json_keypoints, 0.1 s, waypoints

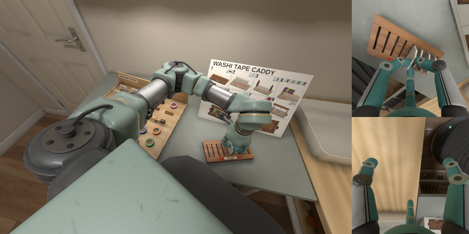R 303 -470 150, 0 0 -100, 0 100 0, 142, tips 0 -82 147, 71 41 147, -71 41 147. L 431 47 74, 13 0 -99, 96 26 12, 10, tips 0 15 147, 6 -4 144, -14 -8 146. Base. Head 42 52. Camera 81 48 594, 46 41 -78, 66 -75 0
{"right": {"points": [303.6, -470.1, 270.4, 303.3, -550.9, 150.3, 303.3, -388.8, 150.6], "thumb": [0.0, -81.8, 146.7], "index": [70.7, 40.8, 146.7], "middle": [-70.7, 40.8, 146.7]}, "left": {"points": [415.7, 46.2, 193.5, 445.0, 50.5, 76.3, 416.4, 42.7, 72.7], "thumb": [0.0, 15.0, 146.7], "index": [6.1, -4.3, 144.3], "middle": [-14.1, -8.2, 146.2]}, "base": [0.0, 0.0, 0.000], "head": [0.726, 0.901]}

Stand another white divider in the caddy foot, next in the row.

{"right": {"points": [303.3, -469.3, 270.8, 303.2, -550.3, 150.8, 303.2, -388.2, 150.8]}, "left": {"points": [416.7, 47.3, 188.4, 441.2, 49.5, 70.5, 422.1, 44.1, 68.1], "thumb": [0.0, 12.4, 146.1], "index": [-3.4, 1.4, 138.4], "middle": [-8.5, -10.1, 144.6]}, "base": [-0.2, 0.1, 0.000], "head": [0.724, 0.900]}
